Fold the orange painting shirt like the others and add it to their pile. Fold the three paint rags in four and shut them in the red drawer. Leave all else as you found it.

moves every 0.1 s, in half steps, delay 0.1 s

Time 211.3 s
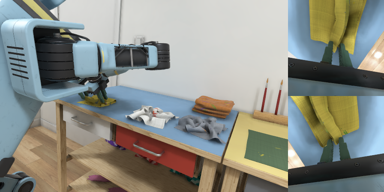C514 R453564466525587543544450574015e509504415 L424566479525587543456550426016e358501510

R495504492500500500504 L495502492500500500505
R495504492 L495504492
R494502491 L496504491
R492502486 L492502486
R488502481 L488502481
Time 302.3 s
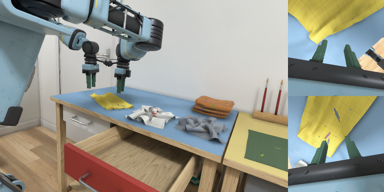C514 R471556484497600500517501598044e499486414 L427556494503600500483501401043e355471503

R503504533502470501500 L514506478500468500500
R499506528500468500500 L520508479500466500500
R496510526500464500500 L525510482501464498500
R494512525502462501500 L527510483501464498500e528504489
R494512522501464503500 L527510483499464497500e528504489
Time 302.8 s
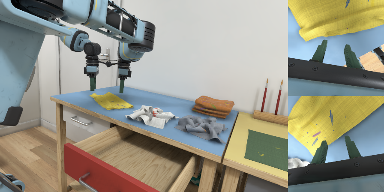C514 R471557493496600499486501599044e493487420 L432557488504600501515501401043e360473501

R494510522499464502500 L527510483499464497500e529506487
R494510522500464500500 L525512482500464500500
R494510525500462500500 L527512483500464500500
R495514520500466500500 L526512485501466498500
R496506514502480501500 L515506491501478498500
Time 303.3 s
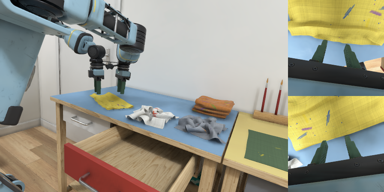C514 R469561499496600497452501588044e484489426 L439561483504600502548500412043e368475498

hold
R500500500500498500500
L500500500
R500500500
R500502500 L502502501
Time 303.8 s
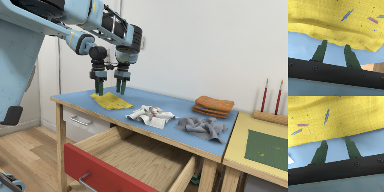C514 R469561500495600497444500583044e481490428 L441561482504600503556500417043e370476497

R501510498500502500500 L503512502
R499522497 L503522502500502500500
R499528497500504500500 L503528502500504500500
R499528497e498508499 L505526503
R499522497 L503522502
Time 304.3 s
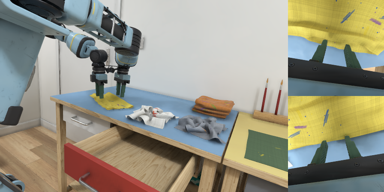C514 R469566500495600497446500584044e481492428 L442566482504600503554500416043e371479496

R501514498 L500516500
R500514500 L500514500
R500516500 L500514500e505502496
R500514500 L500514500
R500512500 L500512500
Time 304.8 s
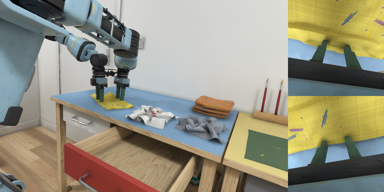C514 R469571500495600497446500584044e479494428 L443570483505600503554500416043e372482495

R500510500 L498510499
R500504500
hold
hold
R500504500500500500492 L500502500500500500493
hold
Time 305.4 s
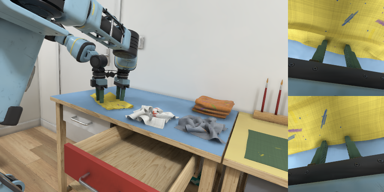C514 R469572500495600497446500584044e479495428 L443572483505600503554500416043e372482495

hold
hold
R500504500500500500496 L499502502500500500496
hold
hold
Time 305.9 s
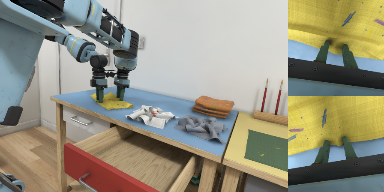C514 R469572500495600497446499584033e479495428 L442572483505600503554500416033e372482495

hold
R500504500498500499494 L502502501500500500494
hold
hold
hold
R501504498500500500496 L499502502500500500495
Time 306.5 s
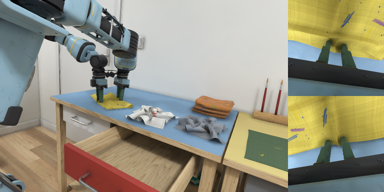C514 R469572500496600497446500584027e478495428 L443572483505600503554500416027e372482495

hold
R500504500
hold
R500504500500500500494 L500502500499500502495
hold
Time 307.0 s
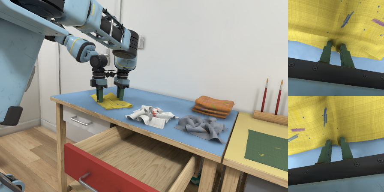C514 R469572500495600497446500584023e479495428 L443572483505600503554500416022e372482495

hold
hold
R501504498498500499495 L499504502500500500495
hold
R501504498500500500500
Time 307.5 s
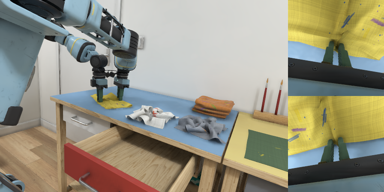C514 R468572500495600497446500584013e478495428 L443572483504600503554500416013e372482495

hold
R500504500500500500494 L499502502500500500494
R500504500498500499494 L499502502500500500494
hold
hold
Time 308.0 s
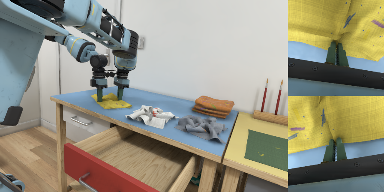C514 R468572500496600497446500584005e478495428 L442572483505600503554500416004e372482495

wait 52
R501496498 L500494500
R501486498 L500486500
R502480501 L500480500500500500495
R500476500 L498476499
R499464497 L498464499
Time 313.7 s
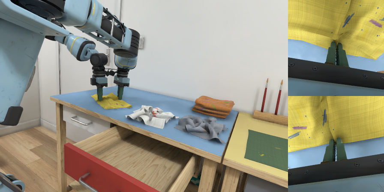C514 R469569500496600497446500584005e480494428 L443569483505600503554500416003e372481496

R499452497500502500500 L497452498500502500500
R498446496 L497446498e491462506
R499446494500502500500 L498446496500502500500e492462505
R499446494 L498446496499502502500e492466505
R497448493500502500500e518468494 L495448497499504502500e490468505
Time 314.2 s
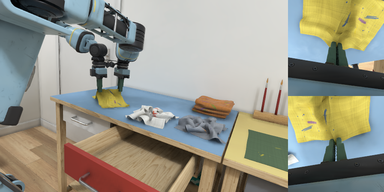C514 R468556499496600497447500585005e485487426 L442556483505600503553500415003e369473497

R493450489499504502500e519468493 L490448494500506500500
R492448483500506500500 L487448490500506500500
R489452479500508500500 L485452486499506502500
R488450481500508500500 L485450486500508500500
R489450479497508501500 L485450486500508500500
